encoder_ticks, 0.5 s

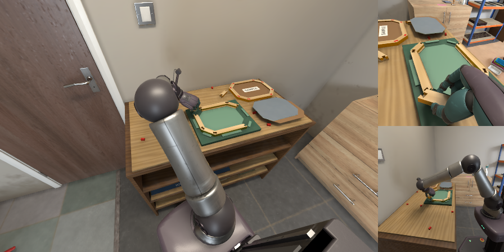R joints -12 39 -30 80 -29 73 151, 555 -229 90, 30 -40 -87, -80 -60 0, 9, tips 17 30 124, 17 63 126, 6 45 63, -10 43 56, -22 42 51. Torso joints 537. Base. Camera 12 114 603, 59 -34 -73, -49 -87 0
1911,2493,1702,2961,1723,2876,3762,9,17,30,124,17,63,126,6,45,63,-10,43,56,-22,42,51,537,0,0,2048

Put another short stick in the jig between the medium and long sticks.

1936,2496,1706,2988,1723,2864,3790,0,19,51,117,20,40,117,6,45,63,-10,43,56,-21,42,51,537,0,0,2048
